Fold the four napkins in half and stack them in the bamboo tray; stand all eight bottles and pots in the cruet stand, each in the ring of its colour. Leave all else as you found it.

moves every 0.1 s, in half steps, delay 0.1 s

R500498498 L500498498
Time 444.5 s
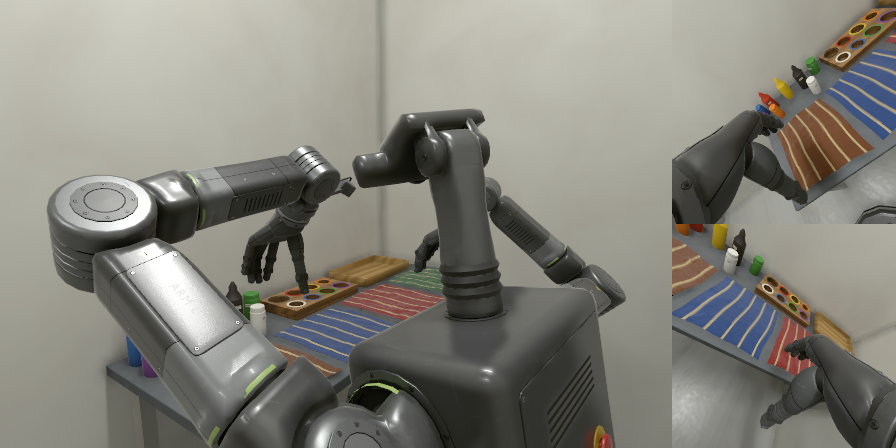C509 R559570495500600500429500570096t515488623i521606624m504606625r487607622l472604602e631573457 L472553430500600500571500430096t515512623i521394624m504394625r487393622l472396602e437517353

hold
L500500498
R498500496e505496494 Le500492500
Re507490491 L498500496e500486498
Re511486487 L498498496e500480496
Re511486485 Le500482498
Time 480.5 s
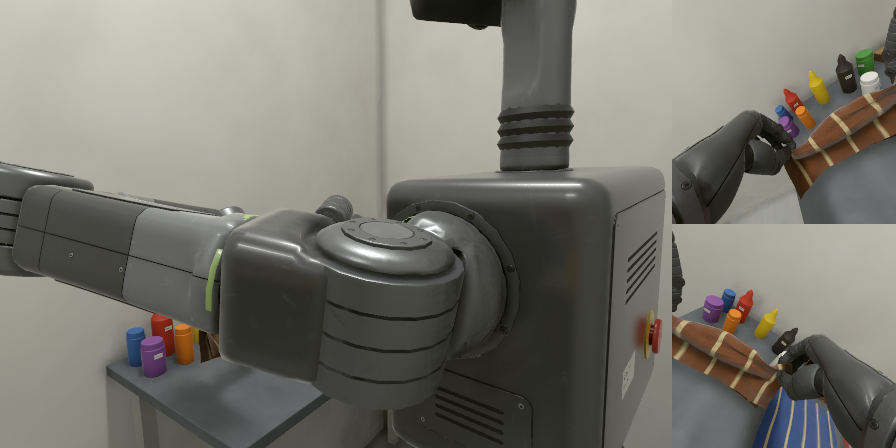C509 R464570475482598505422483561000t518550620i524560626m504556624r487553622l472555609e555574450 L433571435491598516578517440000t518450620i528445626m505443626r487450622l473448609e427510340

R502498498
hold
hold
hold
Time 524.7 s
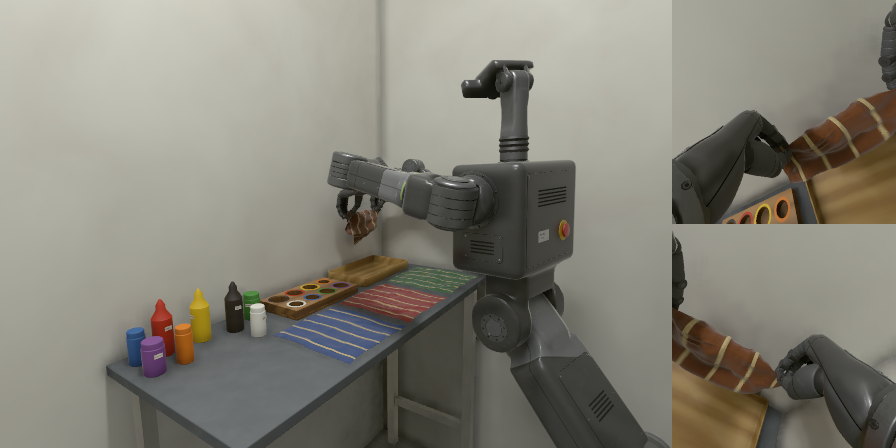C509 R541549656475597507422476558000t515548621i521556626m504553624r488550622l472552609e624552599 L512549617486597522578524442000t516454621i516441626m504446623r487449622l472447610e510506516

R505494492 B443488511
B439487512
B435486513
B435486513
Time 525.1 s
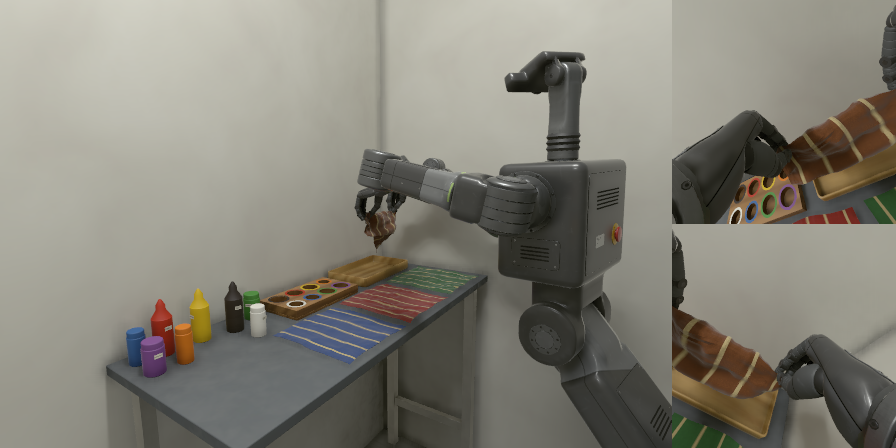C509 R558549635474596506420475555000t515548621i521556626m504553624r488550622l472552609e641552584 L531549595485597521580524445000t516454621i516441626m504446623r487449622l472447610e530506497

B435486513
B438487512
B444488511
B451490510
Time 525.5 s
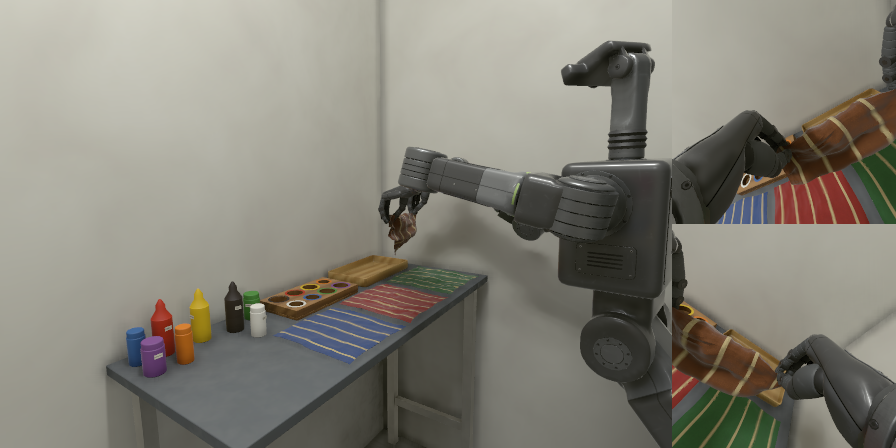C509 R573549618474596505419475553000t515548621i521556626m504553624r488550622l472552609e658552568 L547549578485597521582524448000t516454621i516441626m504446623r487449622l472447610e551506478

B462492508
R494502501 B472494505
B483497503
hold
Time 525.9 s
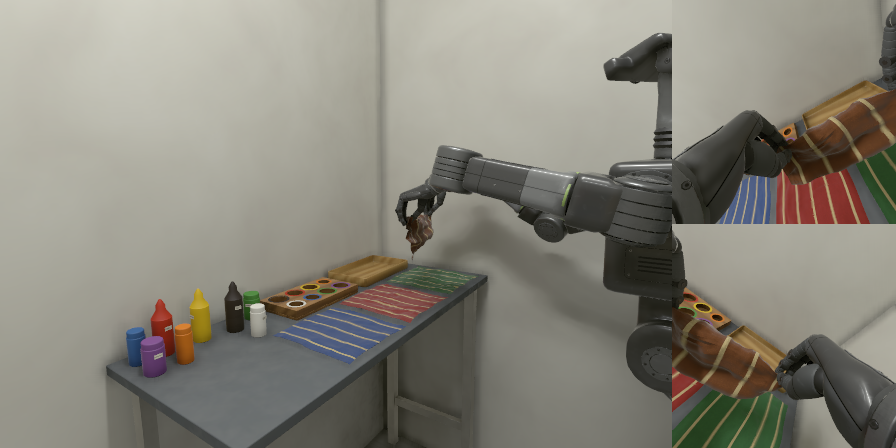C509 R581548609474596505418475551000t515548621i521556626m504553624r488550622l472552609e667552561 L556549568484597521582525449000t516454621i516441626m504446623r487449622l472447610e562506469

hold
hold
hold
hold
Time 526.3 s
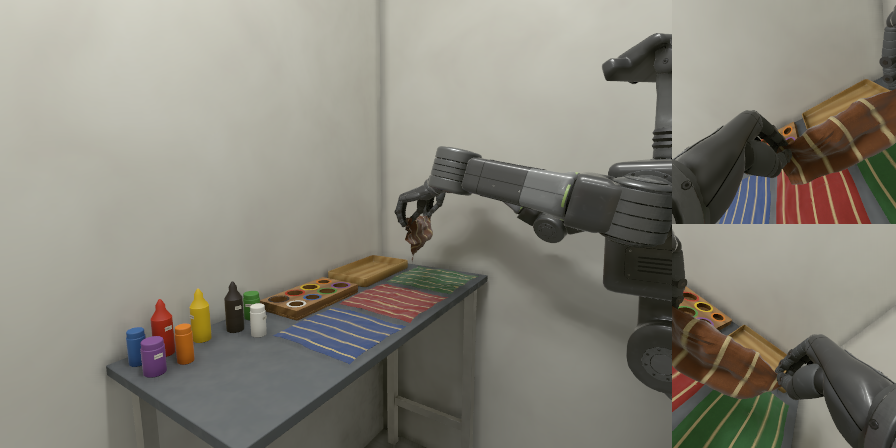C509 R579550610474597505418476551000t515548621i521556626m504553624r488550622l472552609e667552561 L554550569485597520583524449000t516454621i516441626m504446623r487449622l472447610e562506469

hold
hold
hold
hold
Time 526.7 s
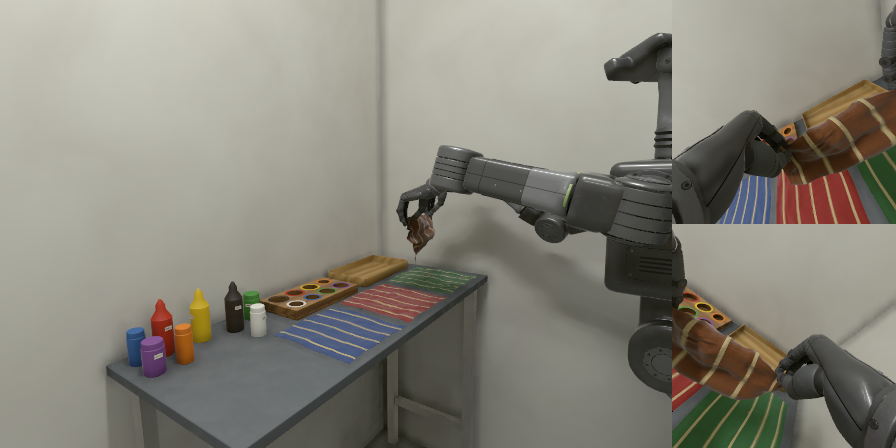C509 R580549610474596505418475551000t515548621i521556626m504553624r488550622l472552609e667552561 L555549568484597521583524449000t516454621i516441626m504446623r487449622l472447610e562506468

hold
hold
hold
hold
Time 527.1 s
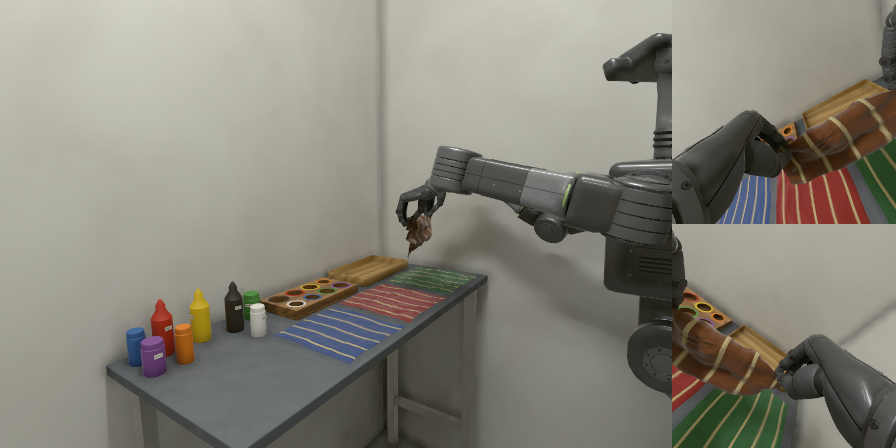C509 R580549610474596505418475551000t515548621i521556626m504553624r488550622l472552609e667552561 L555549569484597520583524449000t516454621i516441626m504446623r487449622l472447610e562506468

hold
R491504483 L487504485
R481510468502502502500 L474510472502502502500
R466520449502504502500 L458522452502504502500
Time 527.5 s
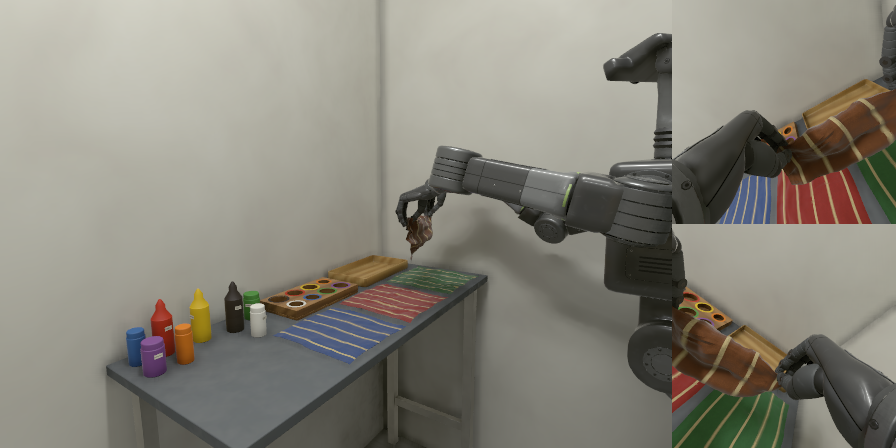C509 R579550608474596505418475551000t515548621i521556626m504553624r488550622l472552609e667554560 L553550567484596521582525449000t516454621i516441626m504446623r487449622l472447610e559507466

R459528438502506502500 L451528444502506502500
R460536432502506502500t504524487 L449536439502506502500e451514440
R463540435502506502500 L453540440502506502500
R467542439502506504500 L459544444502506502500
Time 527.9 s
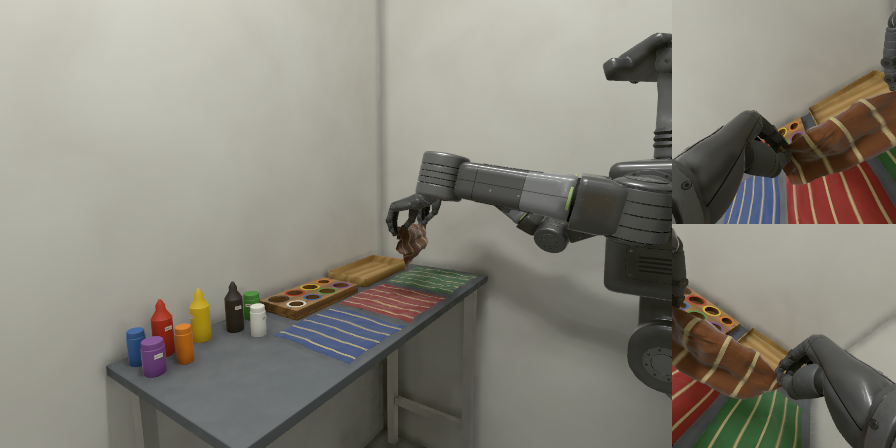C509 R571557596473596507421473554000t515548622i521556626m504554624r488550622l472552609e664561555 L543557556483596523580527446000t516454621i516441626m504446623r487449622l472447610e550509455

R471544443502506504500r500499500 L464546447502506502500
R475548446504504504500 L468548451504506502500
R478550448504504502500l500499500 L470550453504506504500e474524452
R482552450502504502500 L474554456502506504500
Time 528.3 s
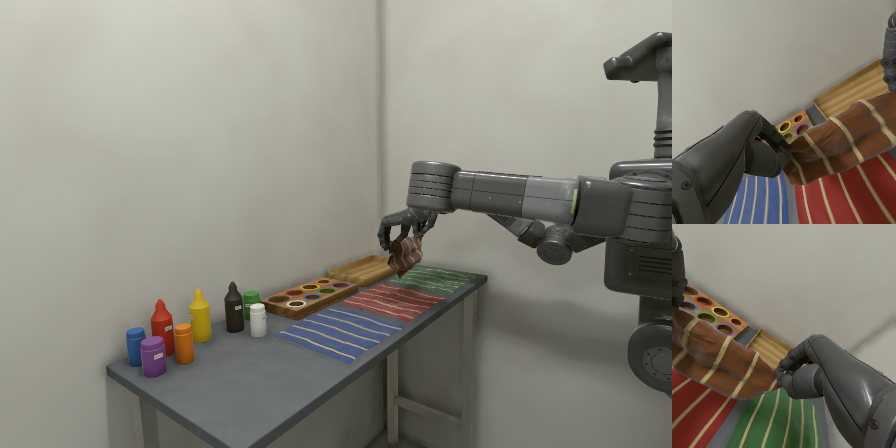C509 R566566586471595510423470557000t515548622i521556626m504554624r488549622l472552609e664569549 L537567547482595525577530443000t516454621i516441626m504446623r487449622l472447610e544515444

R486552455502506504500 L479552460502504504500
R489558459502504504500 L485558461502502502500
R491562461504502504500e518536477 L491560463504502502500
R497562468e523530486 L497562468
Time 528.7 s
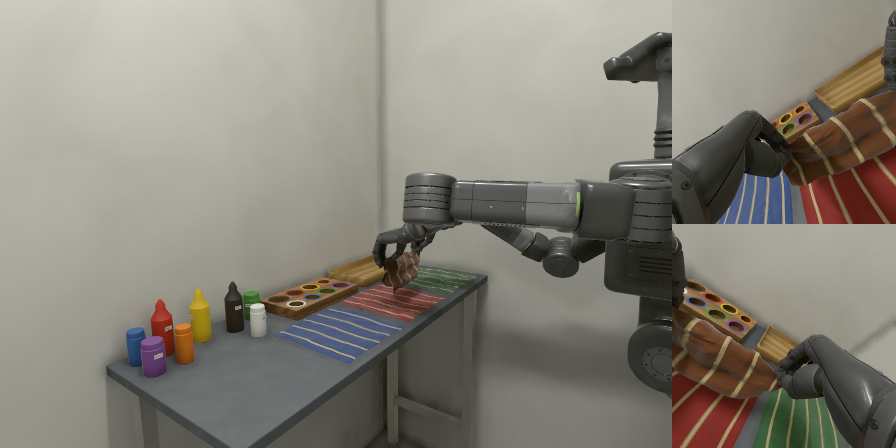C509 R563578577469594512425468558000t515548622i521556626m504554624r488549622l472551609e665576544 L533578539481594527575532442000t516454621i516441626m504446623r487449622l472447610e541521437

R500556472502500502500e525522494 L498556472502500504500
R502544480502500502500e519516494 L502542480
R503532486502500502500 L503530484
R503516492 L503516492
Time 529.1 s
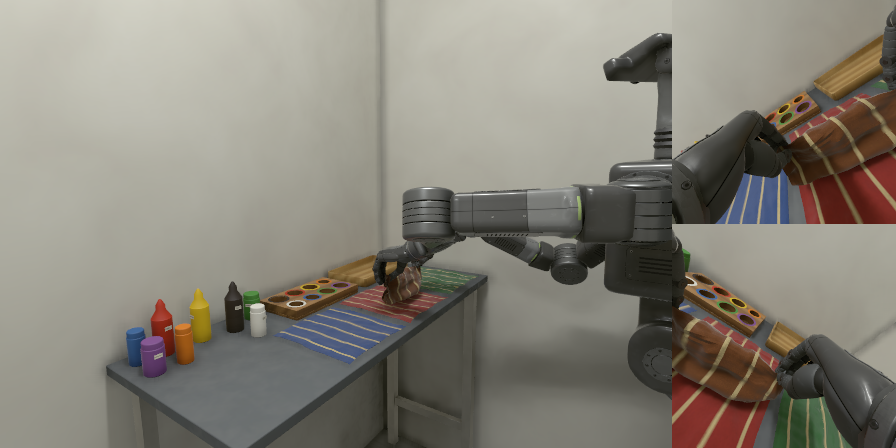C509 R563588573467594513426466558000t515548622i521556626m504554624r488549622l472551609e669580542 L533588535479594528574534442000t516454621i516441626m504446623r487449622l472447610e540526434

L503506494502500500500
L502498498
hold
hold
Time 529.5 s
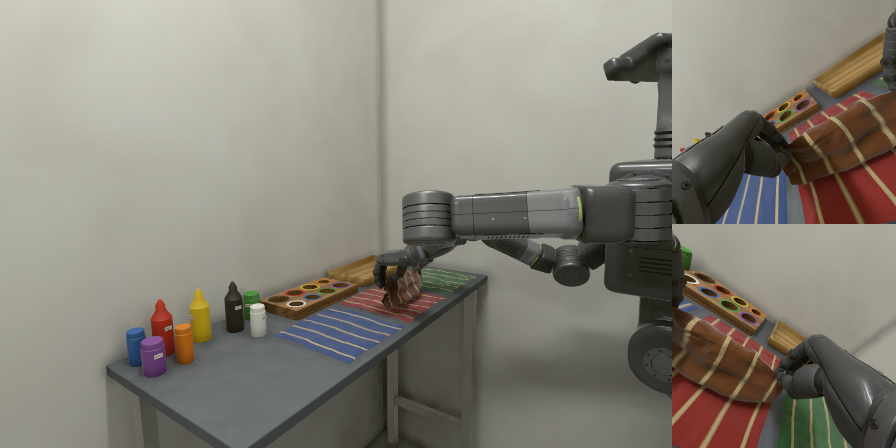C509 R563588573467594513426466558000t515548622i521556626m504554624r488549622l472551609e669581542 L533588534479593529574534443000t516454621i516441626m504446623r487449622l472447610e540527434

hold
hold
R504498502 L504498502
hold
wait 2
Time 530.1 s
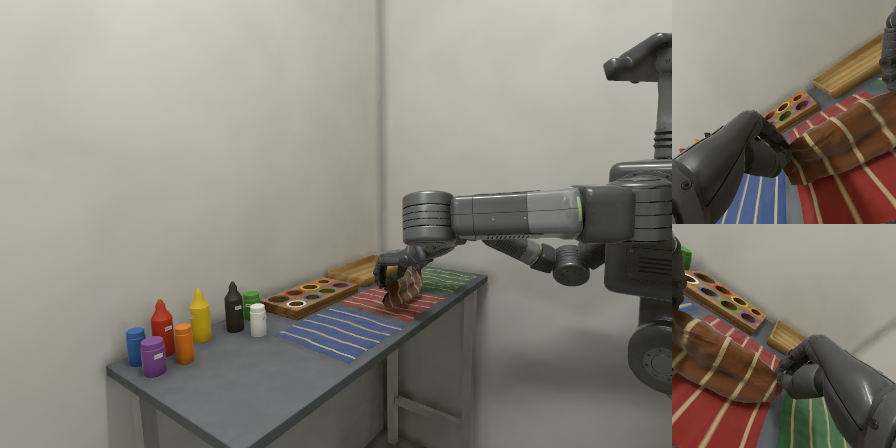C509 R563588573467594513426466558000t515548622i521556626m504554624r488549622l472551609e670581542 L533588535479593529574534442000t516454621i516441626m504446623r487449622l472447610e540527434

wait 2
R506504495502500502500 L505502494500500502500e500498500
R511510491 L511510491502500504500e500502500
R517520487504500504500 L517518487504500504500
R521524484503500506500 L521524486504500504500
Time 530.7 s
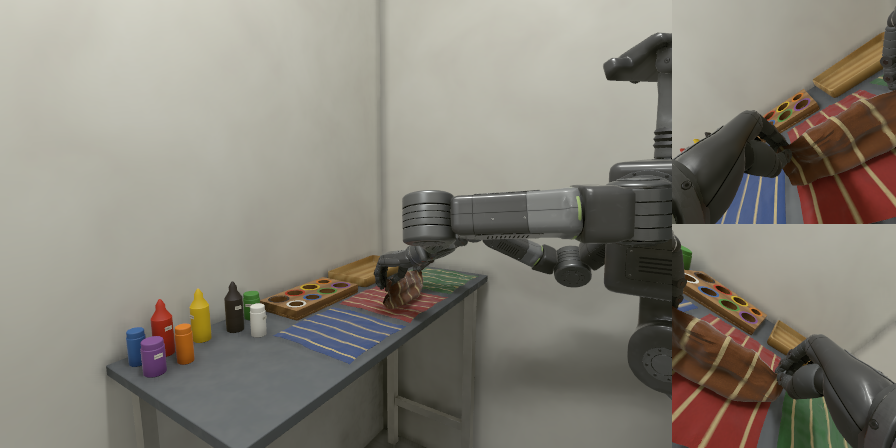C509 R564590572466593515426464557000t515548622i521556626m504554624r488549622l472551609e672583541 L535590534477593530574536443000t516454621i516441626m504446623r487449622l472447610e540528434

R524526482503500506500 L524526482503500506500
R526524480503500506500 L526526480505500506500
R526524480505500506500 L526526478505500506500
R528526478505500506500 L526524478505500506500
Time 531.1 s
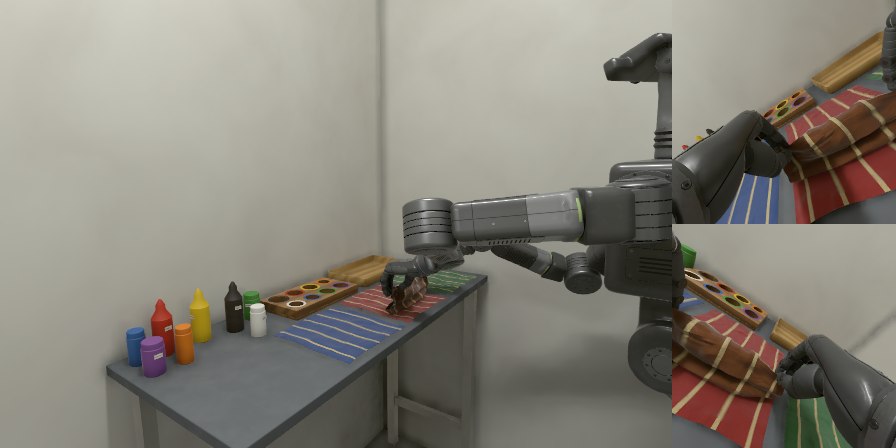C509 R569595569462591517428459556000t515548622i521556626m504554624r488549622l472551609e679588537 L539595530474591533572541444000t516454621i516441626m504446623r487449622l472447610e540533433

R528524478505500506500 L528524478503500506500
R528524478505500506500 L528522478505500506500e504518502
R528520478505500506500 L528520478505500506500
R530518477503500506500 L530518477505500506500
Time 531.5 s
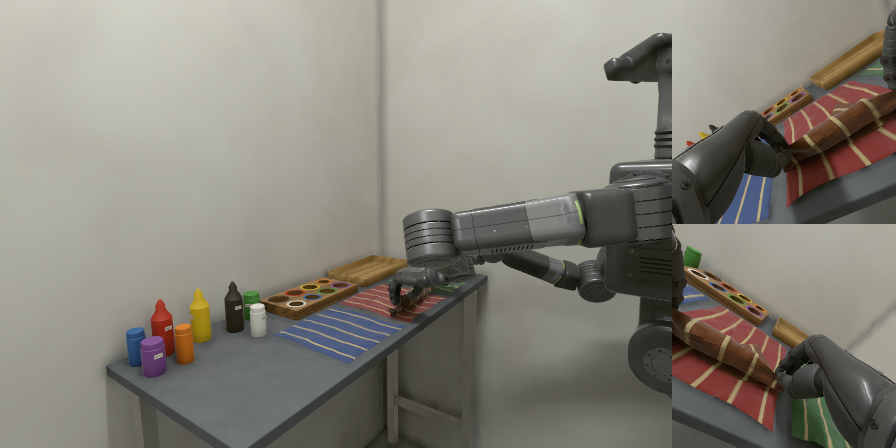C509 R574600565458588520430454554000t515548622i521556626m504554624r488549622l472551609e686592533 L544600526470589535570546445000t516454621i516441626m504446623r487449622l472447610e540537432

R530516477505500506500 L532516477505500506500
R530514475507500509500 L532514475505500508500
R528510476507500509500 L528512476505500508500
R528508480505500506500 L526510480505500506500
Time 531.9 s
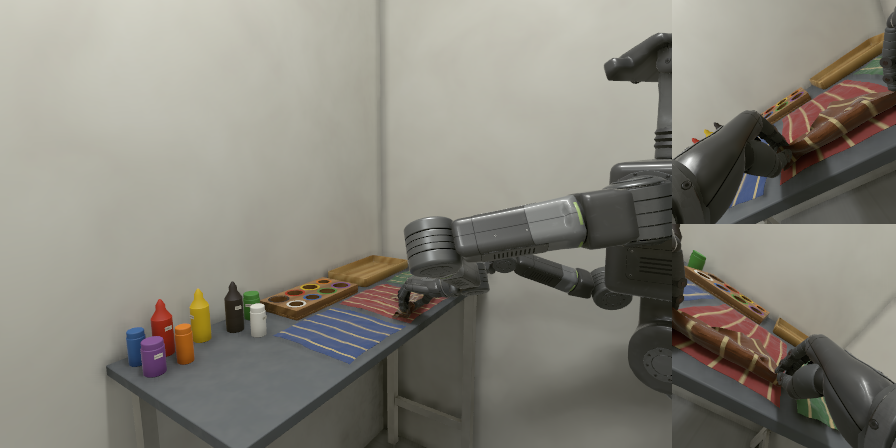C509 R579603561454586523432449553000t515548622i521556626m504554624r488549622l472551609e694596527 L549603523466586538568550447000t516454621i516441626m504446623r487449622l472447610e541542432

R521506486503500506500 L521506486506500505500
R515504487504500504500 L515502489504500504500
L509500493e502500504
R504498496 Lm501505498
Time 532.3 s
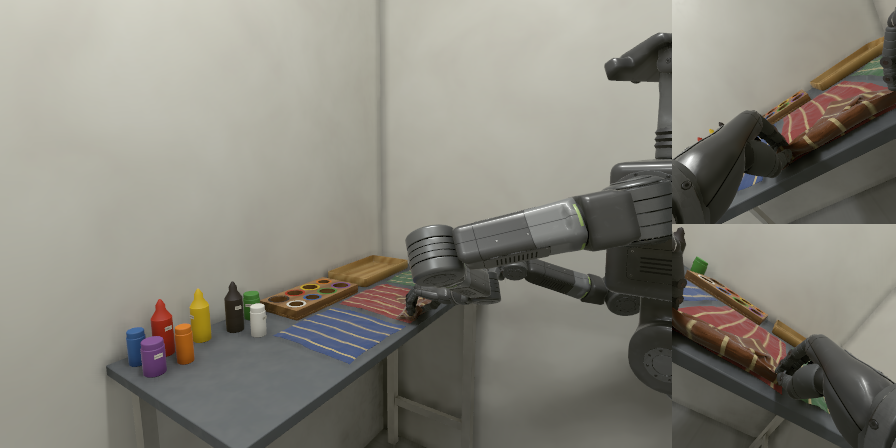C509 R582604558451583526434445551000t515548622i521556626m504553624r488549622l472551609e698598524 L552604520463584541566554449000t516454621i516441626m504446623r487449622l472447610e542544432

R502496498t503516492i499485494m501497498r500503500l500503500 L504496498t502484492i504517493m500503499r500498500l500498500
R504496496t501501499i499494497m501500500r500506500l500505500 L504496496t500499499i504509497m500498501r500494500l500495500
R506494495t500485502i499506499m500509501r500512500l500512500 L506492497t498515503i503495499m500490502r500487500l500488500
R506492495t499488503i498501499m500504501r500506500l500506500 L505492494t497512503i501500499m500494502r500493500l500495500
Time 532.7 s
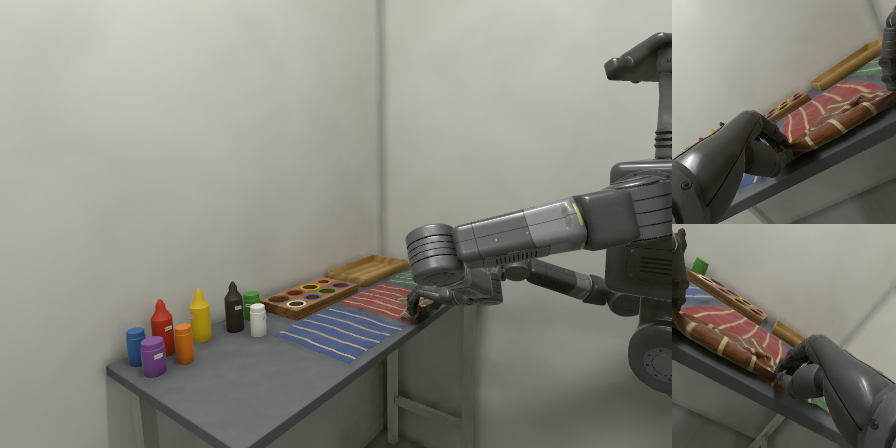C509 R582604558451583526434445551000t515547622i522556626m504555624r488553622l472554609e698598524 L553604520463584541566554448000t517456622i521442626m504445624r487445622l472444610e542544432

Rt500483503i499507500m500508501r500508500l500506500 L504494496t498516502i501492500m500491501r500492500l501494500
Rt500486501i500510500m500509500r500509500l501509500 Lt500513500i500490500m500490500r500491500l501492500
R502498500t500485500i500515500m500513500r500510500l500512500 Lt500515500i500485500m500487500r500485500l499485500
Rt500484500i500517500m500514500r500513500l500517500 Lt500516500i500483500m500486500r500483500l499484500
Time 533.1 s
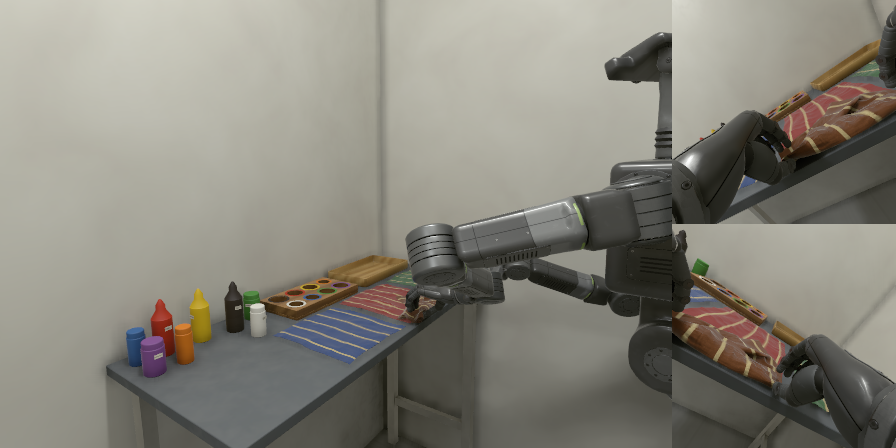C509 R583603558451583526434445551028t515525625i521568625m504568625r488566622l472568609e698598524 L553603519463584541566554448031t515476624i521430625m504430625r487430622l473430610e542543432

Rt500486500i500515500m500515500r500515500l500517500 Lt500513500i500487500m500487500r500486500l500484499
Rr500514500 Lt500508500
hold
hold
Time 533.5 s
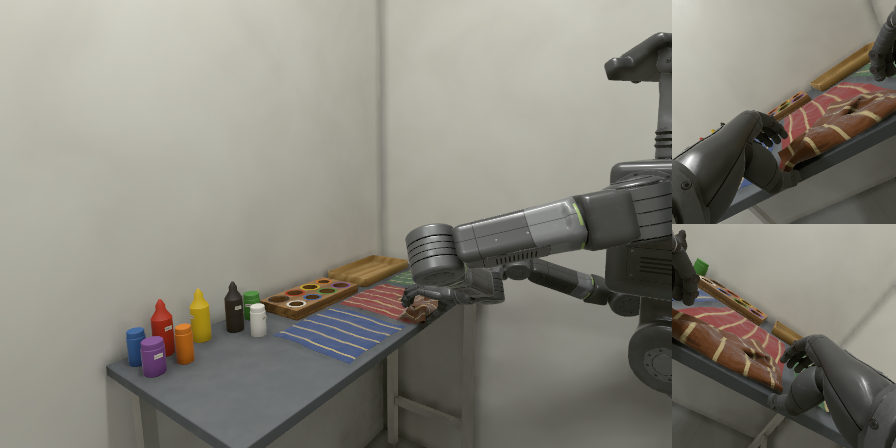C509 R583603558451583526434445551056t515512625i521582625m504582625r488583622l472585610e699598524 L554603519463584541566554448056t515489624i521418625m504417625r487417622l473415609e542543432

hold
R504498496500500502500t500498500i500501500m500501500r500501500l500502500 L504496496502500502500t500502500i500498500m500498500r500499500l500498500
R515492487505500508500t500497500i500503500m500503500r500502500l500503500 L515492487507500509500i500497500m500497500r500497500l500497500
R530486475513500515500t500498500i500502500m500502500l500502500e543512468 L530488477513500515500m500498500r500498500l500499500
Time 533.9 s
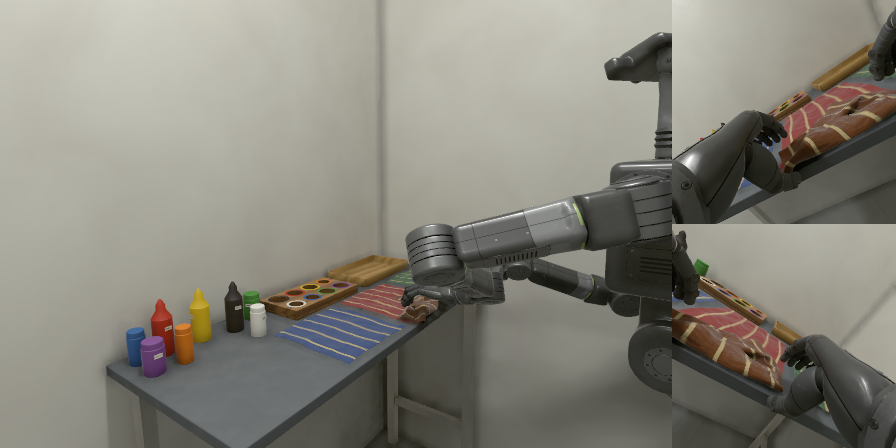C509 R584603557450582527435444551059t515510625i521584625m504584625r488584622l472587609e700598523 L554603518462582542565556449060t515491624i521416625m504416625r487415622l473412609e542544432

R545482464516500519500t500496500i500504500m500504500r500504500l500503499 L545482466514500519500t500504500i500496500m500496500r500496500l501500501
R552482460516500519500t500497500r500503500 L552480460516500521500t500502500i500498500m500498500r500498500l500499500e511526511
R547484464514500519500t500494500i500505500m500505500r500505500l501503499 L547484462514500519500t500505500i500495500m500495500r500495500l500496499e514534503
R535486471513500517500t500496500 L537488471513500515500t500504500l500496499e514540495
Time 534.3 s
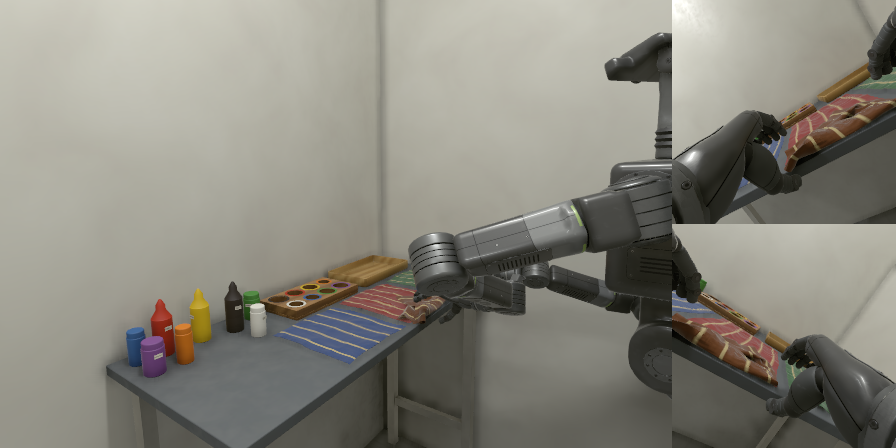C509 R593599551440572535443431544067t515506625i521588625m504588625r488589622l472590609e711601512 L563599512451572550557569456066t515494624i521412625m504412625r487412622l473412610e544550433

R519492484 L521492484507500509500e509532491
R508498495504500504500 L506496495504500504500e504514496
R500498500l500501500
hold
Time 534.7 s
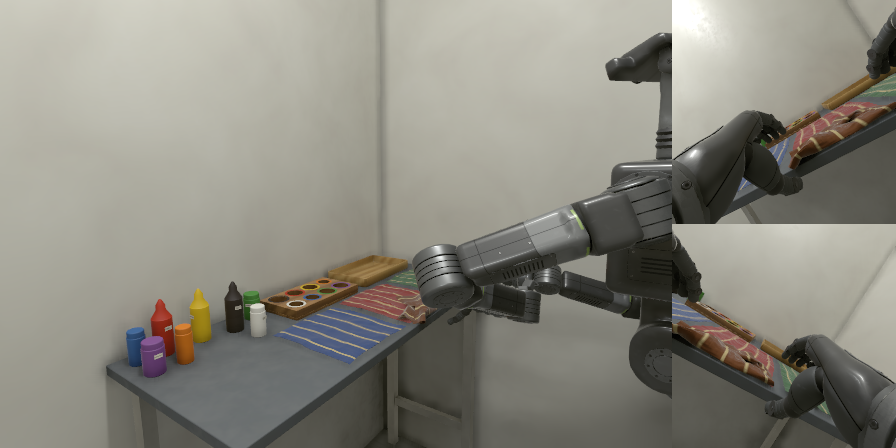C509 R595598549436568537446427542072t515503625i521590625m504590625r488591622l473592608e714602507 L565598510448568552554573458072t515497624i521409625m504409625r487409622l473407608e545553431

Rl499501500
hold
hold
R498500500 L500500500
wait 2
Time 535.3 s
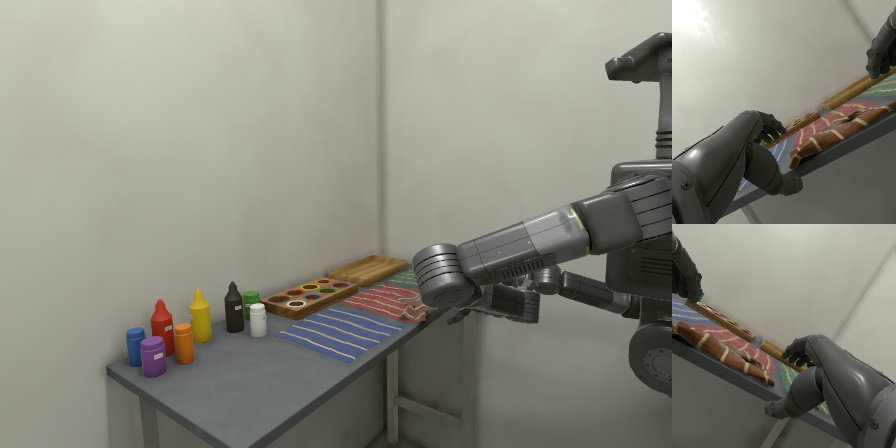C509 R595598548436568537446427542072t515503625i521590625m504590625r488591622l472592608e714602507 L565598510449568552554573458072t515497624i521409625m504409625r487409622l473407608e545553431

hold
R497488506496502496500 L494490503496500496500
R493476511493502489500 L488478505491498491500
R488462519488502481500 L477464508485498485500
R484458523484502477500 L473456510482498480500
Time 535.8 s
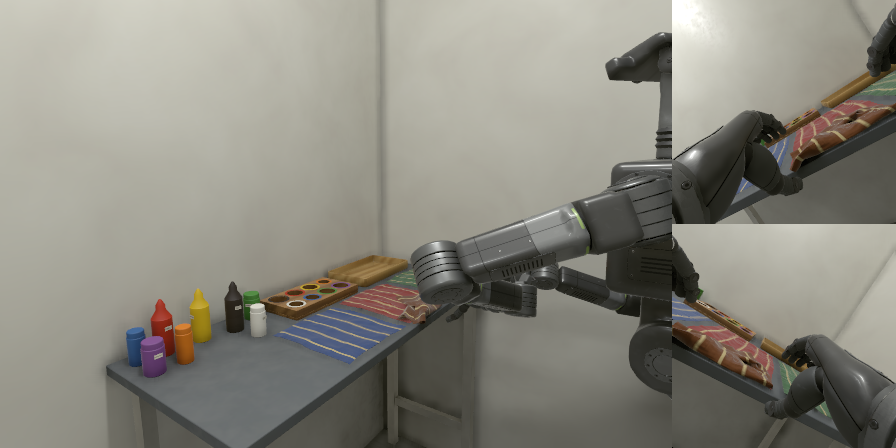C509 R594595550441573535442432545072t515503625i521590625m504590625r488591622l472592608e711600514 L563595511452573548558568455072t515497624i521409625m504409625r487409622l473407608e543550430

R482456525482500474500 L471454514478498476500e477442482
R480458524482500472500t500502500i500499500m500499500r500499500l500499500 L471456514478498476500t500499500i500502500r500502500l500501501e481440486
R478460524480500472500t500503500i500497500 L473460516478498474500m500502500
R476462522480500472500t500501500m500498500r500498500 L472464518480500474500t500497500i500503500m500503500l500503501
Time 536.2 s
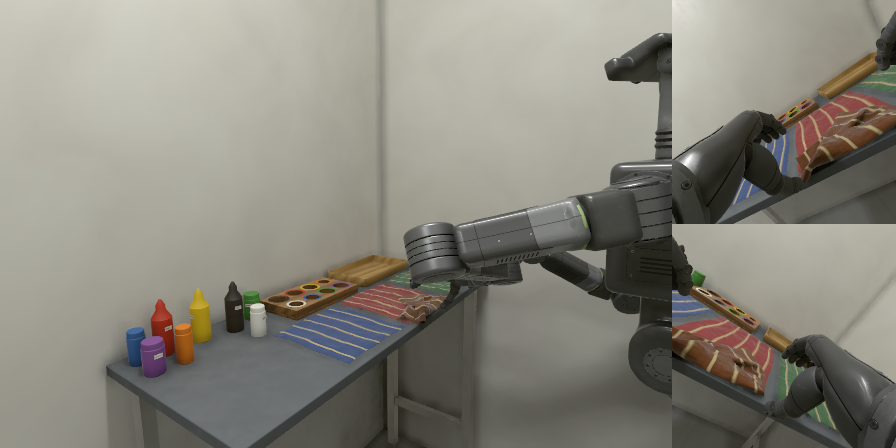C509 R590587555456586525432449553070t515504625i521589625m504590625r488590622l472591608e698595530 L558588513464586536568551447071t515496624i521411625m504410625r487410622l473409609e539539427

R474468522480500474500t500503500i500497500r500498500l500499501 L472468520480500474500t500495500i500503500m500501500r500502500
R472470522480500474500t500510500i500494500m500496500r500497500l500498501 L472470522480500476500t501490500i500506500m500502500r500503500l500501500
R474474520482500476500t500499500i500499500m500499500 L476474520482500476500t500498500i500502500m500501500
R476478518484500481500t500505500i500496500m500497500r500498500l501498500 L478478518484500479500m500503500l499500500
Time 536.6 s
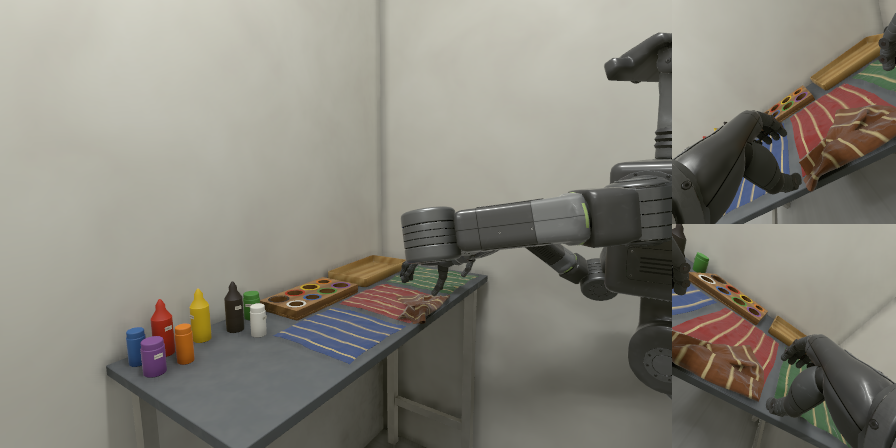C509 R585582558471595514425469558060t515510625i521584625m504587625r488587622l472590609e683588538 L553583517479595524575531442060t515489624i521416625m504412625r487413622l474414610e538532425

R483484513487502485500t500498499i500501500m500499500 L483484515487500485500l499500500
R489488509491502489500i500501500l500499500 L489488509493500489500e500480504
R496492504t500498500 L498492504497500494500
L500496500l500499500
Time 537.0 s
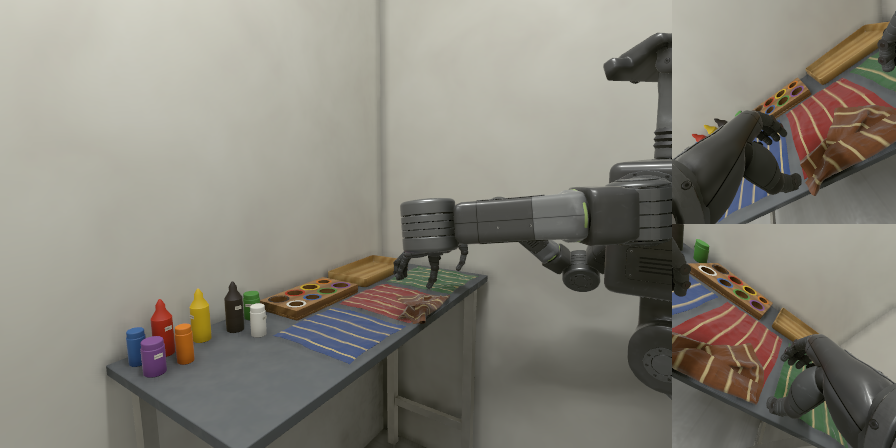C509 R583581560479598507423479560062t515509624i521585625m504586625r488586622l472588609e676584541 L550581519488598519577521440062t515492624i521415625m504414625r487413622l473417611e538528426

Ll500499500
hold
Ll500498499
hold
Ll500499499
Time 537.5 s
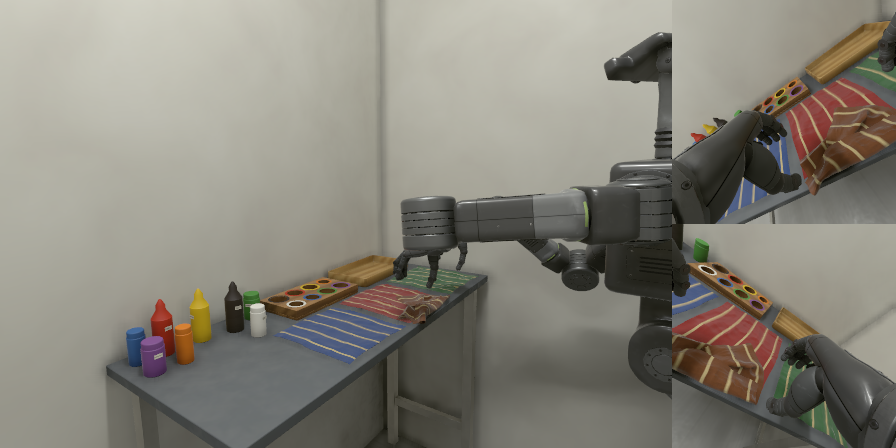C509 R583580560479598507423479560062t515508625i521585625m504586625r488586622l472588609e676584541 L550581519488598518577521440062t515492624i521415625m504414625r487413622l474417611e538528426

R504498498 Ll499495498
L504496498
hold
hold
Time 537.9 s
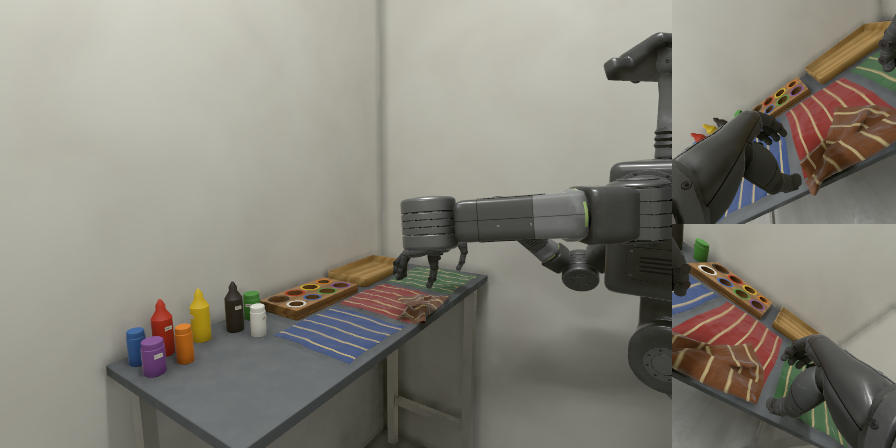C509 R583581560479598507423479560062t515508625i521585625m504586625r488586622l472588609e676584541 L551581519488598518577521440062t515492624i521415625m504414625r487413622l474416611e538528426

hold
R505508494504500502500i500499500r500498500l500499500 Ll500500499
R507520487509500507500t500505500i500497500m500499500r500496500l500497500
R510536477515500513500t500502500m500498500r500498500l500498500
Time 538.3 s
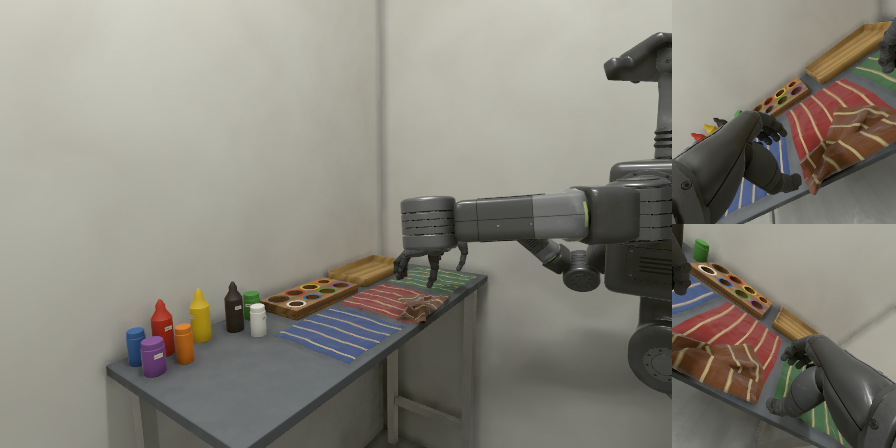C509 R583583559476597511424475559059t515510625i521583625m504585625r488584622l472586609e678586540 L551581519488598518577521440062t515492624i521415625m504414625r487413622l474419611e538528426

R512544473519502518500t500505500i500497500r500496500l500496500 Ll498493498
R512550475520502520500t501515499i500491500m500495500 Ll498493498
R510552477520502520500t500504500i500496500r500496500l500496500
R508554481520502520500m500495500r500497500e558532457
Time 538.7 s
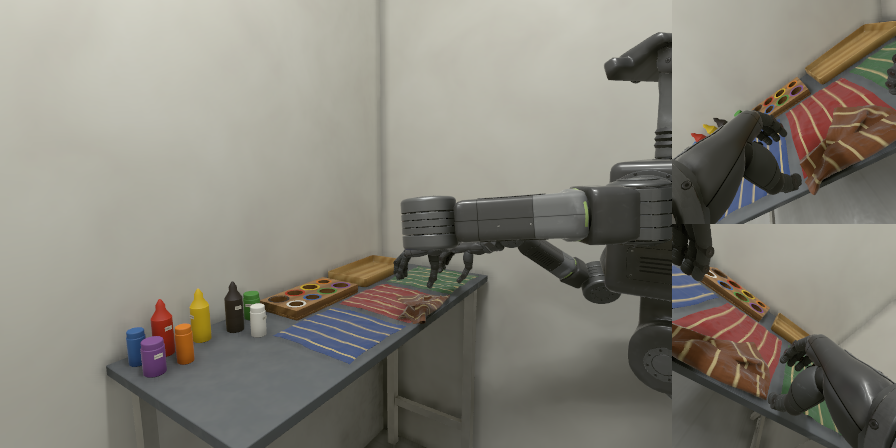C509 R585591555466591522428460556044t516520624i521577625m504581625r488581622l472582609e689593532 L551580519488598518577521440062t515492624i521415625m504414625r487413622l473416611e538528426

R507554485520502520500t500501500i500498500m500498500r500496500l500497500
R505556490521502518500t499500500i500498500m500498500r500498500
R505556492519502518500t500502500i500499500r500497500l500497500
R500550496515500515500t500509498i500495499m500496499
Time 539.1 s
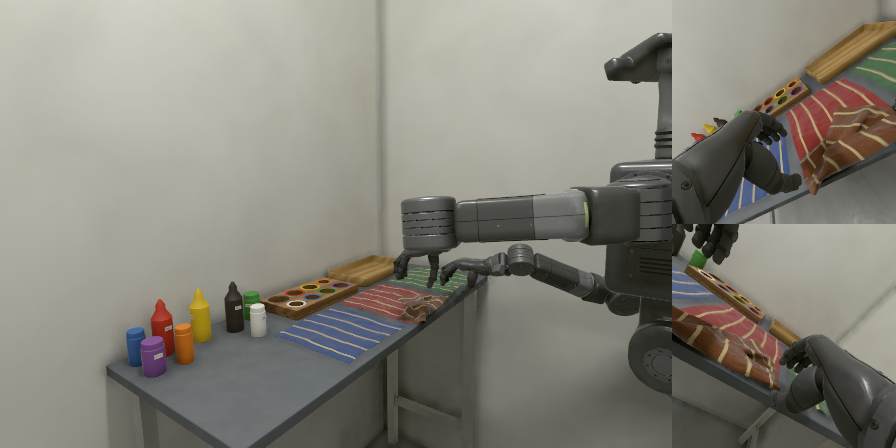C509 R585603554455582535436442550043t515519624i521576625m504578625r488577622l472578609e698599522 L551580519488598518577521440062t515492624i521415625m504414625r487413622l473416611e538528426

R500544498511500513500t500501500i500498500m500496500r500498500
R500532502509500511500t500503500i500498500m500499500
R500526500505500508500t500496501i500501501m500499501
R500520502504500504500
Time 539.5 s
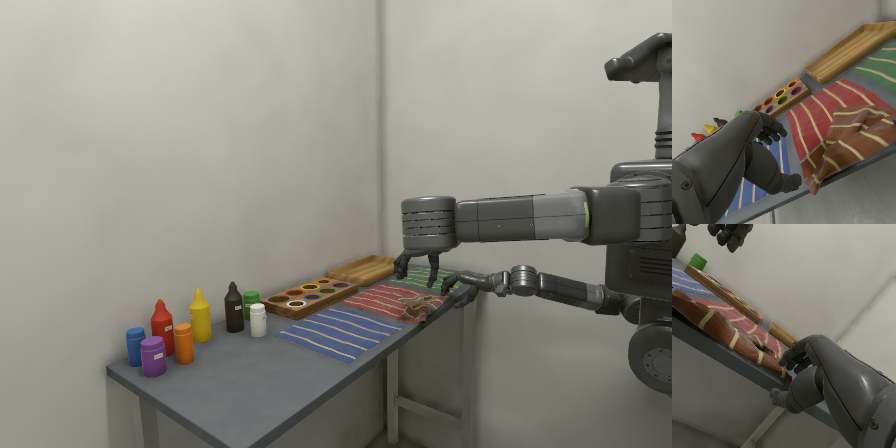C509 R585609554449577539439436547038t515522624i521573625m504576625r488575622l472577609e702601515 L551580519488598518577521440062t515492624i521415625m504414625r487413622l473416611e538528426

R500516500
R500510500
R502508500
R504504498
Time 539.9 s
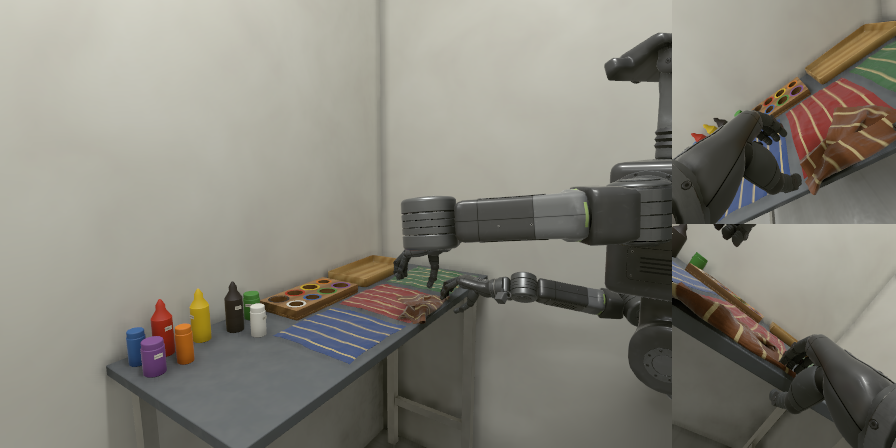C509 R584612554449576540440435547040t515520624i521574626m504575626r488575622l472577609e702602514 L551580519488598518577521440062t515492624i521415625m504414625r487413622l473416611e538528426

R506502497
R508502495
R508500495i500500499
R508500495m500498499
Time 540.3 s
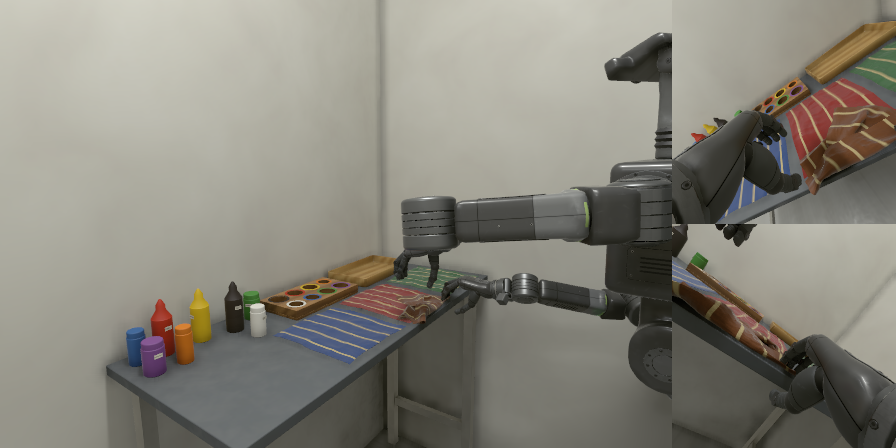C509 R586612553449576540440435547041t515519625i521575625m504576626r488575622l472577609e703602513 L551580519488598518577521440062t515492624i521415625m504414625r487413622l473416611e538528426

R508500495m500497499
R509500493
R509500493
R509500493m499496499
